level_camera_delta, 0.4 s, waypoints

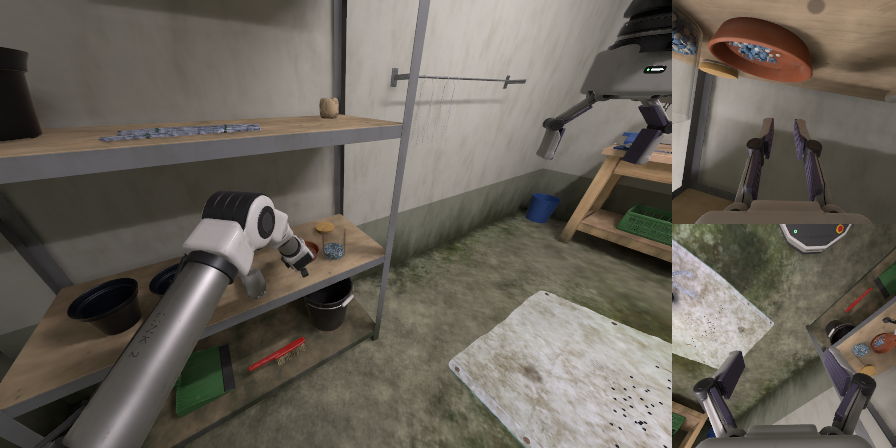R 372 86 336, 0 100 0, -97 0 26, 96. L -173 504 724, -29 38 88, -92 15 -37, 26. Camera 617, 0 50 86, 100 0 0

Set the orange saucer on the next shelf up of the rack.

R500500500500500500500 L513509485497460465501
